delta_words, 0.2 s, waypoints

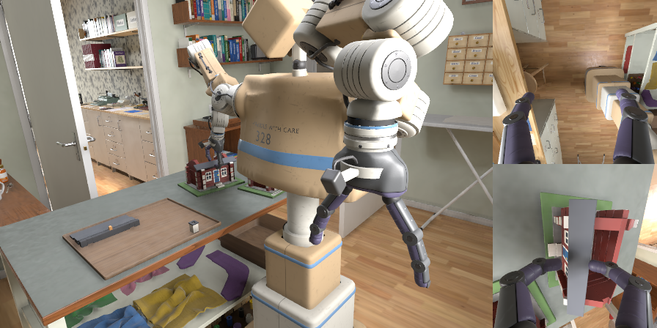R -177 455 1474, -23 93 30, -54 -38 75, 37, tips 0 -26 130, 0 27 131. L 142 256 396, 0 100 0, -71 0 71, 126, tips 0 75 146, 0 -74 147. Base. Camera 575, -2 30 95, 100 5 0

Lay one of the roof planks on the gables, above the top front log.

R up 1 away 1 close 1t500500500i500499500 L right 0
